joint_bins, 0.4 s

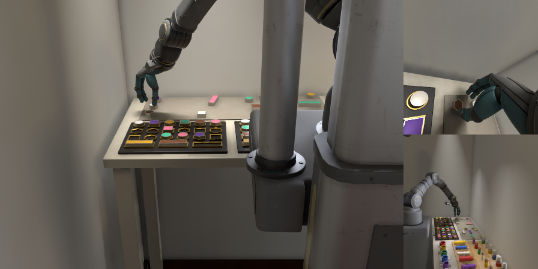R joints -56 50 -8 84 29 11 -24, 421 450 50, 0 0 -100, 64 77 0, 32, tips 12 17 105, 18 62 106, 4 62 106. Torso joints 501. Base. Camera -618 224 430, 91 7 -42, 7 -100 -2

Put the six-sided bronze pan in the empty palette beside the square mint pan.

127 129 127 127 128 129 129 102 128 128 128 128 128 128 128 128 128 128 128 128 128
